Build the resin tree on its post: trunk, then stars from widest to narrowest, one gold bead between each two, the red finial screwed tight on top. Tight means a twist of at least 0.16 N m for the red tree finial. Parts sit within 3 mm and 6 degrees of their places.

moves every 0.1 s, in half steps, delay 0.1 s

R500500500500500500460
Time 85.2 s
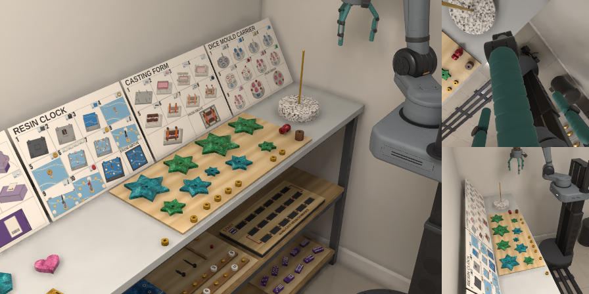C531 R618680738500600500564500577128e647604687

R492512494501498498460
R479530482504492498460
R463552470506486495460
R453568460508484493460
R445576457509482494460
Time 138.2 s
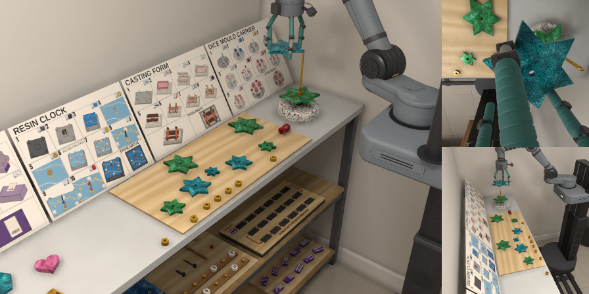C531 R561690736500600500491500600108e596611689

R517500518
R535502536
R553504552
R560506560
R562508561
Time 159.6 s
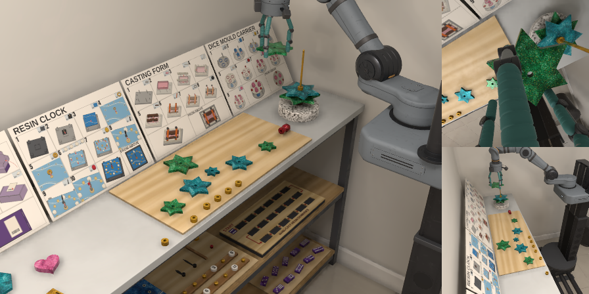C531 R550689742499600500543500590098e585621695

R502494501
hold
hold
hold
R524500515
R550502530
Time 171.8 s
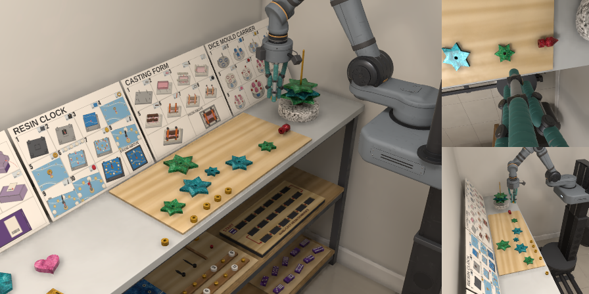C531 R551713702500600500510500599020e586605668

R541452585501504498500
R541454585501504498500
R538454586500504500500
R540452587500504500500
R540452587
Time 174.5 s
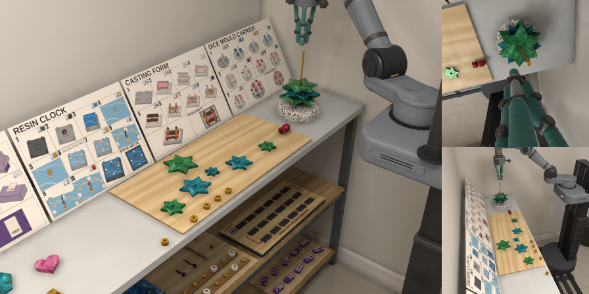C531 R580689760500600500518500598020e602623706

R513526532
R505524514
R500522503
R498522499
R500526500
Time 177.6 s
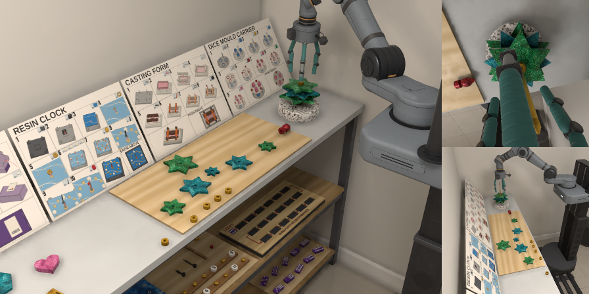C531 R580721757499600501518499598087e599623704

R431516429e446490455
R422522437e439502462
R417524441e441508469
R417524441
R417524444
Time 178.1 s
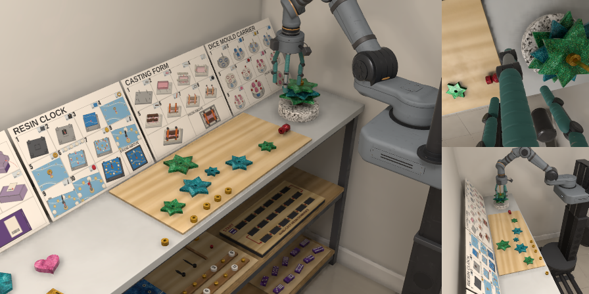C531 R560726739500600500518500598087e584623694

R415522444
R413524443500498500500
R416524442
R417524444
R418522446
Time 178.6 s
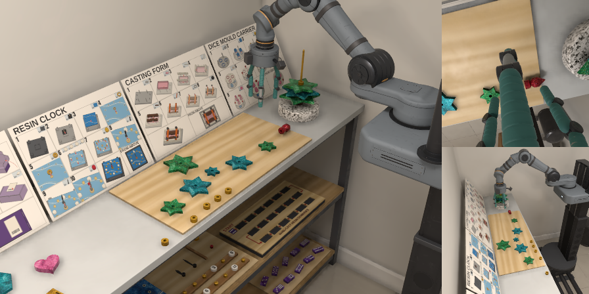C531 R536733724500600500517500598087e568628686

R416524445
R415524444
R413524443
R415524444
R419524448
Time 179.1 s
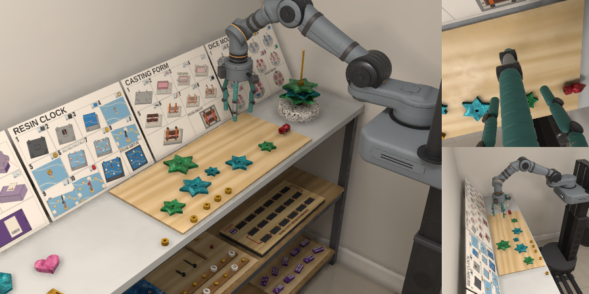C531 R513739709500600500518500598087e554640676

R423522450
R439516462
R459512475
R480506490
hold
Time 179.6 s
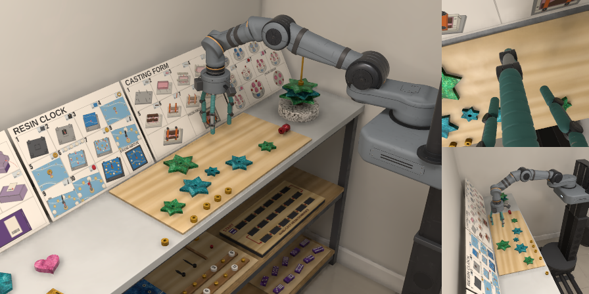C531 R497744698500600500517499598087e546652670

hold
hold
B500504500
B500514500
B500529500
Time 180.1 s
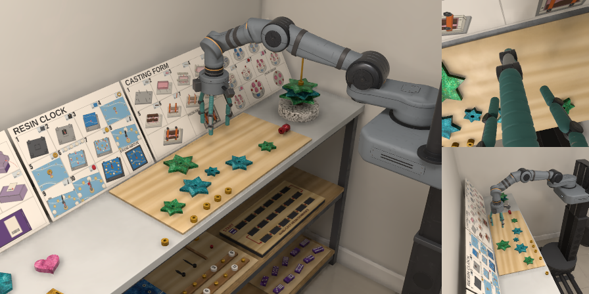C531 R497744698500600500517500598087e545651669

B500543501
B501553501
B501558501
B500558500
B501551500
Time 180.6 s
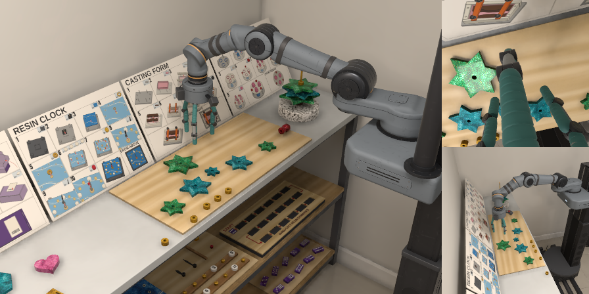C531 R479744677500600500517500599087e527651647

B501542500
B500529501
B500515500
hold
hold
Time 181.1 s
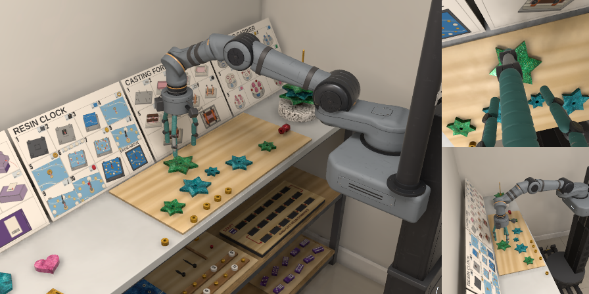C531 R468744664500600501517499599087e518651636

hold
hold
hold
hold
hold
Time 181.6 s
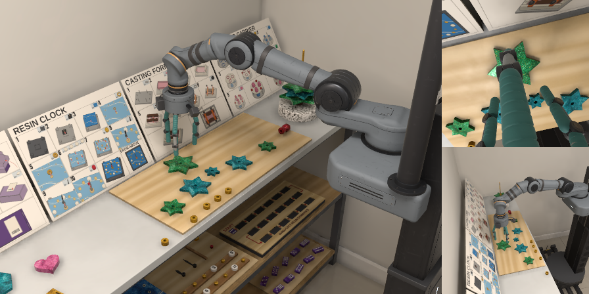C531 R469744664500600501517500599087e518651637

R503520500
R501542498
R501558498
R500560500
R500550500
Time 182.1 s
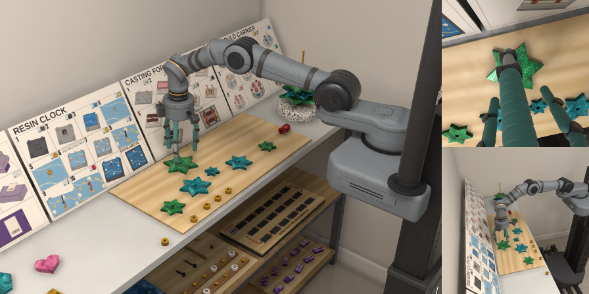C531 R469753664500600500517500599087e517658637

R500536500
R500524500
R500516500
R499508502
hold
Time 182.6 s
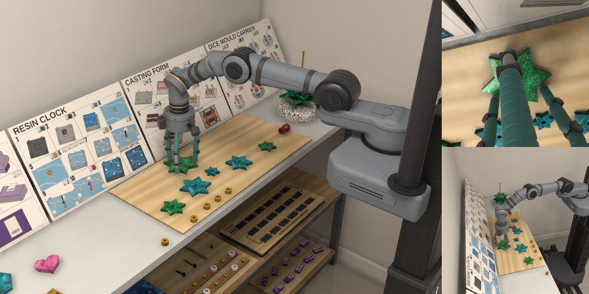C531 R469761664500600500517500599087e516663638

R500500500
hold
R500500500500500500483
hold
R500500500
hold
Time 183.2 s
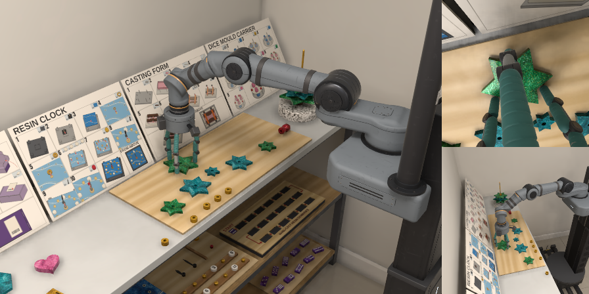C531 R469762664500600500517500599081e516663638

hold
hold
R500496500
R503476502500500500494
R508454506
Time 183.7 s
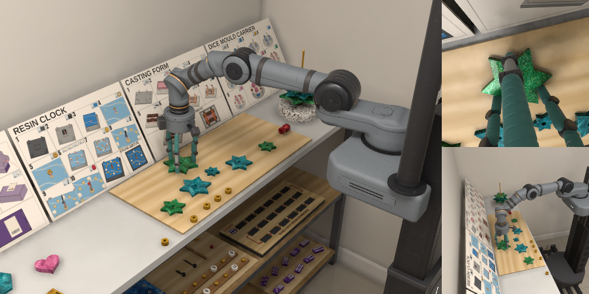C531 R469761664500600500517500599074e517661638

R528436523500504500500
R546428539500506500500
R557426550498508499500
R561430553498508499500
R562432554500508497500
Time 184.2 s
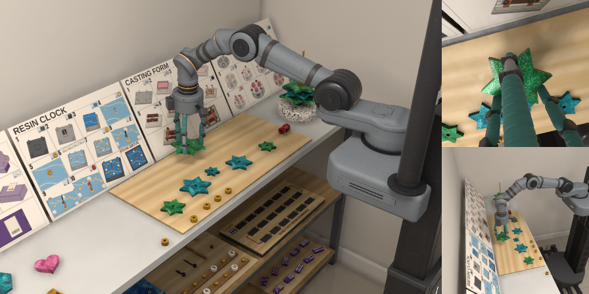C531 R479743673499600501521499598074e525641643

R562434551500508497500
R561434553500508497500
R562434554498508499500
R562434554498508499500
R562436554498508499500
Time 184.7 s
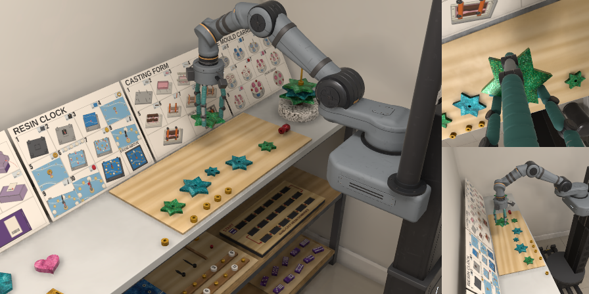C531 R496725687499600501529500596074e539628650

R563436557500508497500
R561436555500508497500
R561436555500506500500
R561436555500506500500
R563438557498508499500
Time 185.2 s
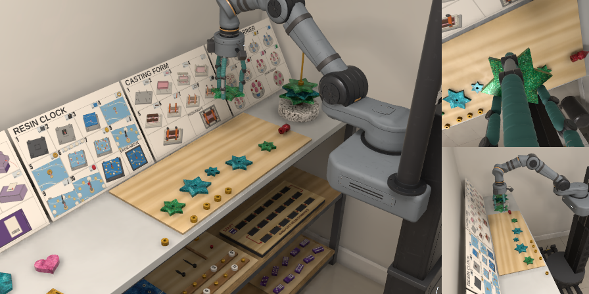C531 R513707702499600501535500594074e551622657

R561438555500508497500
R558442553501508498500
R555444551500506500500
R544456538500504500500
R530472527500504500500
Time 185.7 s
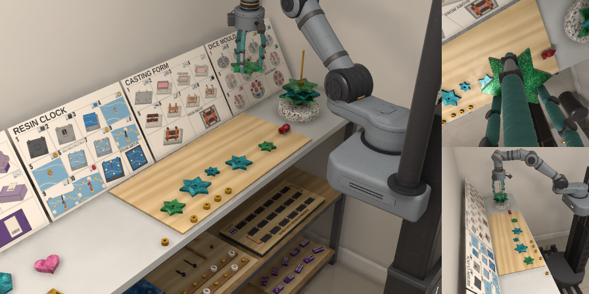C531 R529691716499600501542500591074e561624666

R513488512
hold
R498500499
hold
hold
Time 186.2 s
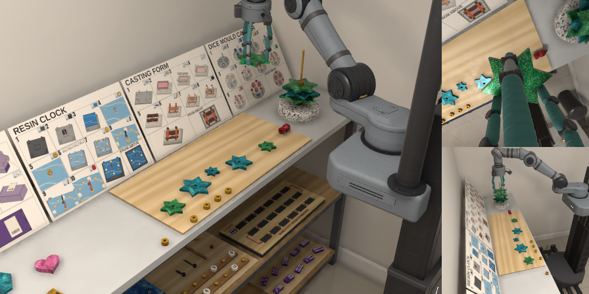C531 R531688718499600501543500590074e561625668

B500499500
B500492500
B500479500
B499464499
B499452499
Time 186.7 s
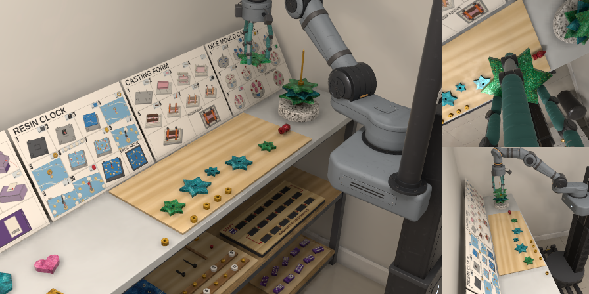C531 R534688722500600501543499590074e567625674

B500444499
B500441499
B499442499
B499447499
B500455499
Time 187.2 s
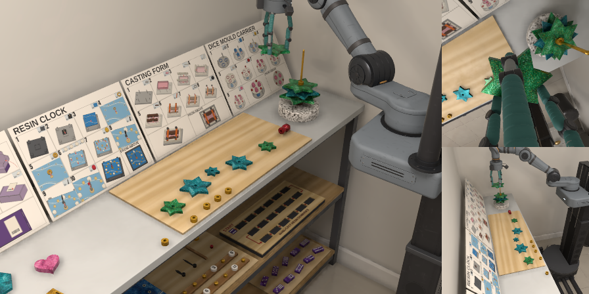C531 R555689746499600500543500590074e587625698

B500467500
B500482500
R493498492501500498500
R495498494
hold
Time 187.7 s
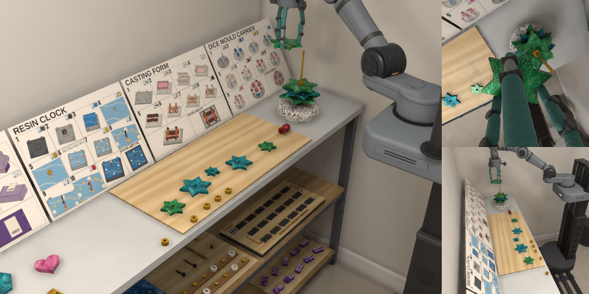C531 R563688756499600500543500590074e593626705

hold
hold
hold
hold
hold
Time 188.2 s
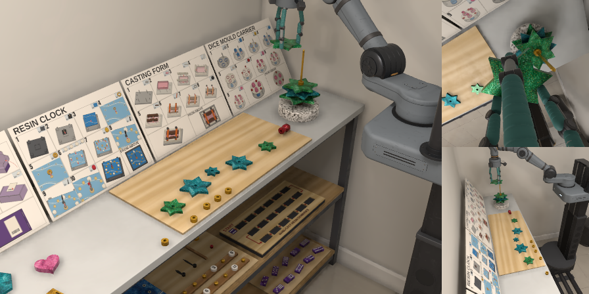C531 R563689756499600500543500590074e593626705

R524502511
R551504523
R571506532
R575510536
R561516528
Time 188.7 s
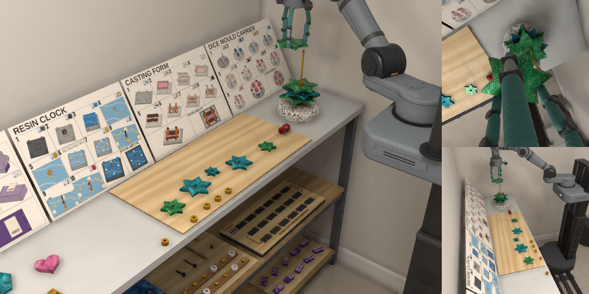C531 R574690761499600501543500590074e601623708

R540520517
R517520508
R506520502
R500522500
R500524500
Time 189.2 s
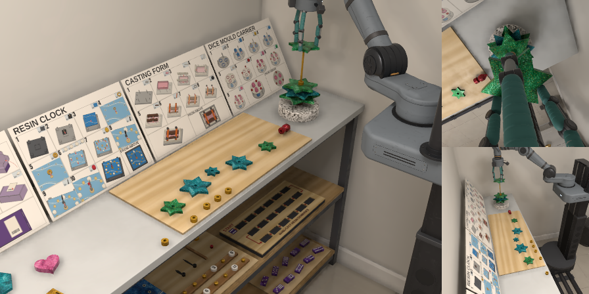C531 R582695764500600500543500590074e603623709

R500532500
R500544500
R498562499
R498576499
R500584500
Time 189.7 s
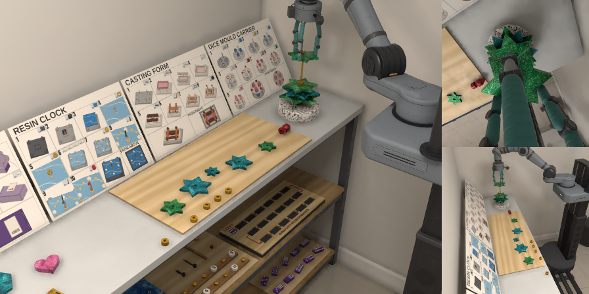C531 R582708764500600500543500590074e602625710

R500582500
R502570501
R500554500
R500534500
R500520500
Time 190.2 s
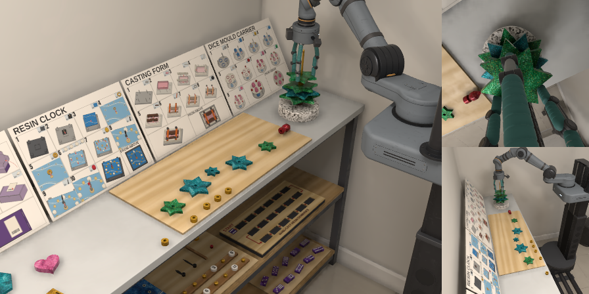C531 R582727764500600500543500590074e600631713

R500508500
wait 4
R500498500
hold
hold
hold
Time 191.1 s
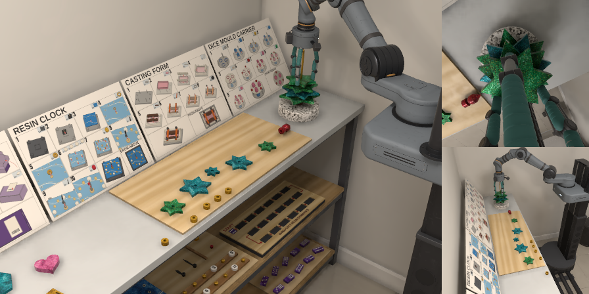C531 R582729764500600500543500590074e600631713

R501500498500502500512
hold
hold
hold
hold
hold
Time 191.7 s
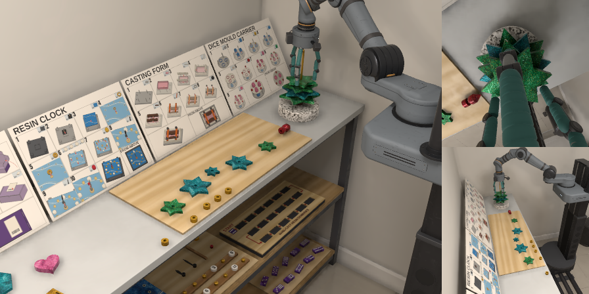C531 R582729764500600501544500590086e600631713

R500490500
R500474500
R494466485
R481470458
R466484432500498500500
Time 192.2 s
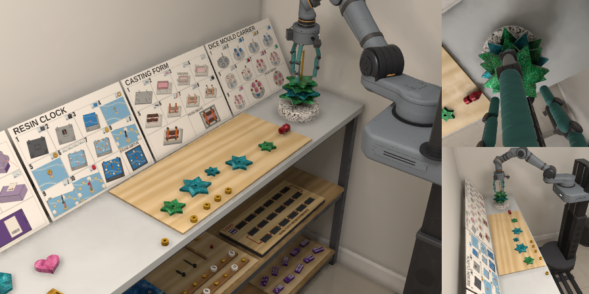C531 R581723762500600501544500590086e599626709

R456498412500496500500
R453508403498496499500
R450514400498496499500
R450516400498494499500
R450516400498494499500
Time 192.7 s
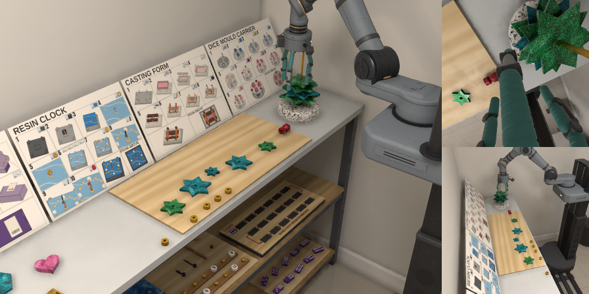C531 R568724738499600501541499591086e590616692

R450516400498494499500
R450516400498494499500e458490439
R450516403499494502500e458494439
R448516402499494502500e460494440
R450516400498494499500e460496443
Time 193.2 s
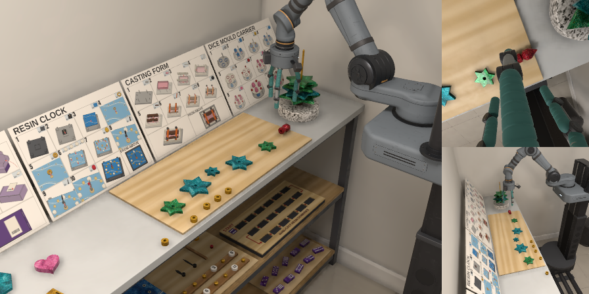C531 R554729711499600501535500594086e579613676

R451516401498494499500
R450516403500494500500
R448516402500494500500
R450516400498494499500
R450516403498494499500
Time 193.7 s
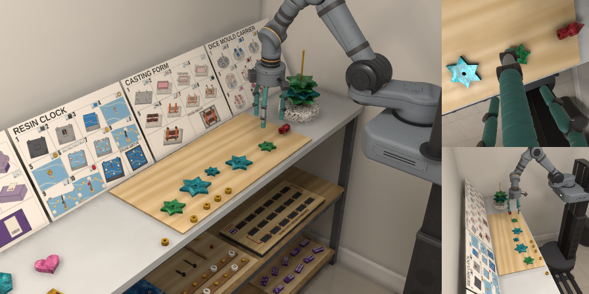C531 R539733685500600501530499595086e568614659

R450518403499494502500
R450518403499494502500
R448516402499494502500
R448516402500494500500
R448516402500494500500
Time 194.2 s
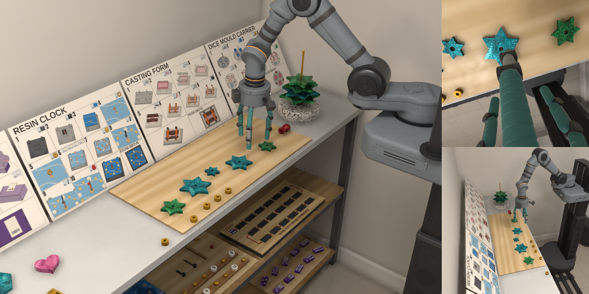C531 R525738658500600500525500597086e557618642

R448516402499492502500
R449516405499492502500
R450516406499494502500
R458514419499496502500
R468510439499496502500
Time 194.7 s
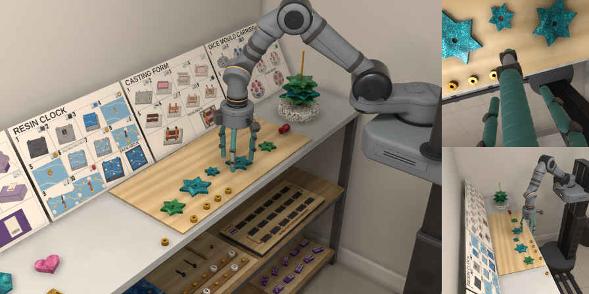C531 R511743632500600500519500598086e549624625

R481506466
hold
hold
hold
hold
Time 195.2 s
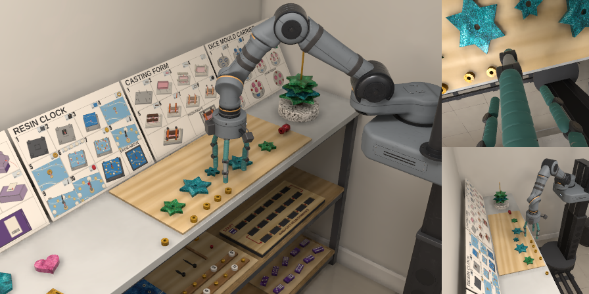C531 R508744626500600500518500598086e548626622

R500516500500500500460
R499532502500500500460
R499546502500500500460
R499552502500500500460
R500548500500500500462
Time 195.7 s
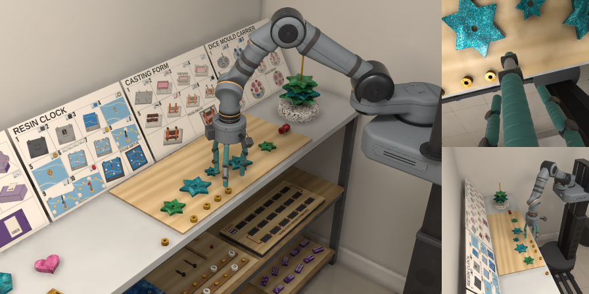C531 R508751626500600500518500598068e544632623

R500538500
R500528500
R500522500
R500516500
R500512500
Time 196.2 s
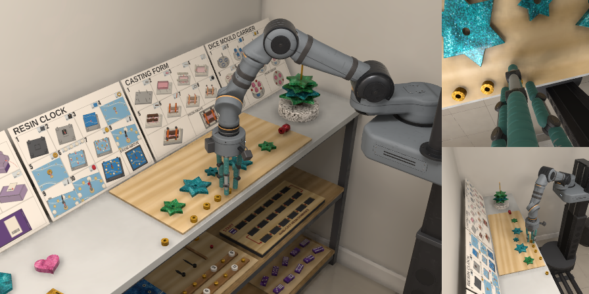C531 R508760626500600500518500598034e541638623

hold
hold
hold
hold
R500500500500500500483
hold
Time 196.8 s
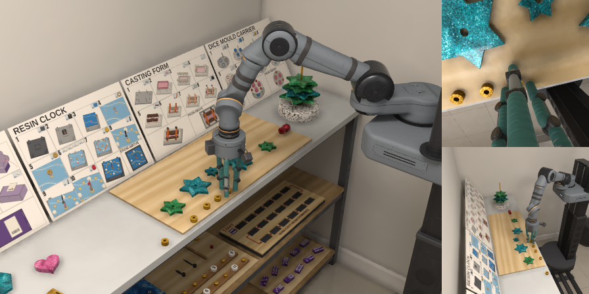C531 R508761626500600500518500598033e541638623

hold
hold
hold
hold
R502488504500500500495
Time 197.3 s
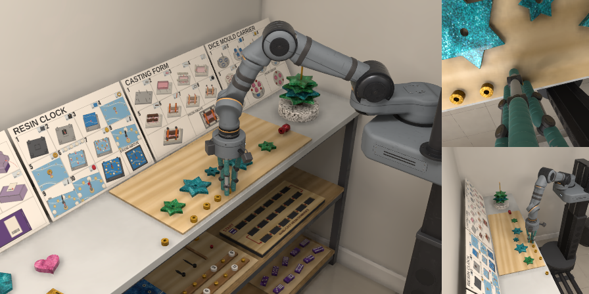C531 R508761626500600500518500598020e541638623

R504466508
R514450525
R529444551
R540444574
R542446584
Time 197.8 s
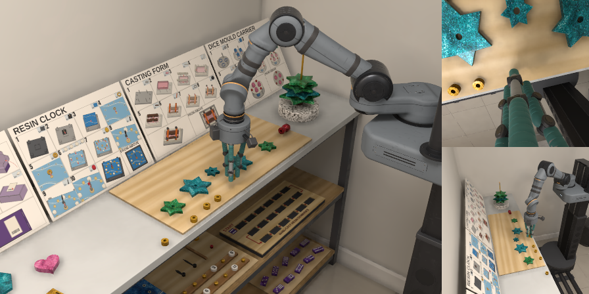C531 R513749636499600500518500598020e548627630

R542450584
R544452582
R544452582
R544452582
R545452583
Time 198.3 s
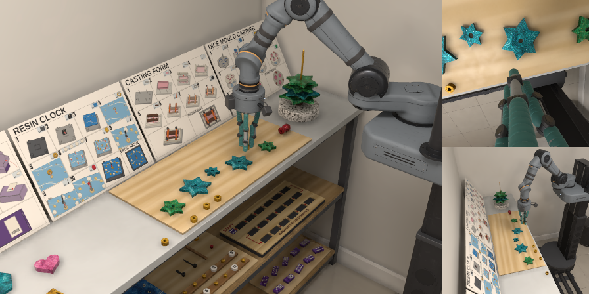C531 R525735659499600500518500598020e560615645

R544454585e547474540
R544454585
R544456582
R544456585
R543454587
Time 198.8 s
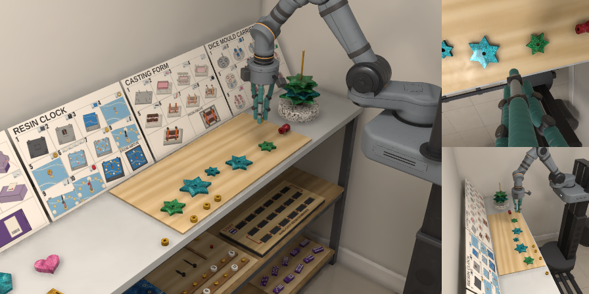C531 R538722682500600500518500598020e574608656

R542454584
R542456584
R542458584
R543456587
R543456587
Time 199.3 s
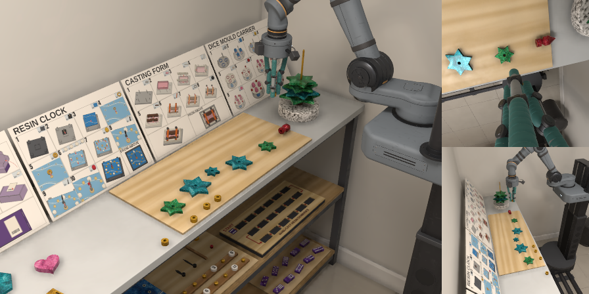C531 R550710704500600500518500598020e585606667

R546456586
R544456585
R544456585
R543458587
R543458587
